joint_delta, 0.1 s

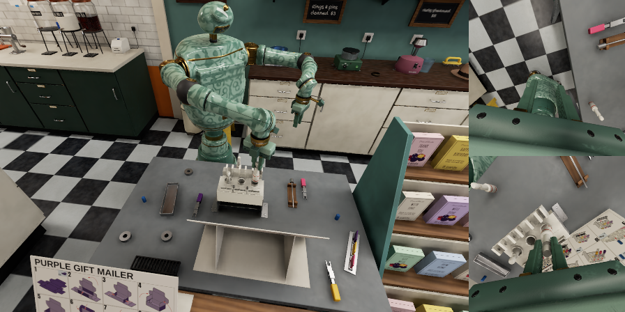R joints 104 18 -112 52 -100 96 -107, 614 -190 252, 0 1 -100, 95 32 0, 15. L joints 92 41 -89 97 123 -109 -74, 491 199 237, 0 -1 -100, 25 -97 0, 34. Torso joints 382. Base. Camera 1063 -657 858, -59 47 -66, 61 79 1

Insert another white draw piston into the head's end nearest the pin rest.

R496502500501500495496495 B500500500
